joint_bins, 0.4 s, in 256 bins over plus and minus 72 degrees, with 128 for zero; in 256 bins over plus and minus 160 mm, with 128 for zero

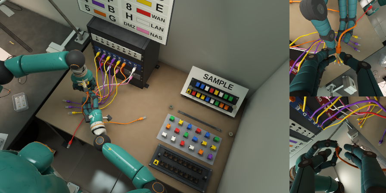R joints 52 49 -71 116 -41 -30 -49, 481 23 169, 68 73 -7, -44 32 -84, 32, tips 0 -25 146, 12 23 147, -12 25 146. L joints 84 32 -57 79 78 -101 17, 509 55 176, -1 2 -100, -72 70 2, 7, tips 0 12 146, 12 -12 147, -12 -12 147. Torso joints 480. Base. Camera 161 -394 1171, 40 17 -90, 46 -89 3

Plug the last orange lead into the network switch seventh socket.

135 124 125 125 136 126 124 61 128 128 128 128 128 128 128 126 128 128 128 128 128 128 128 128 0 128 128 128 128 128 128 128 128 128 128 128 128 128
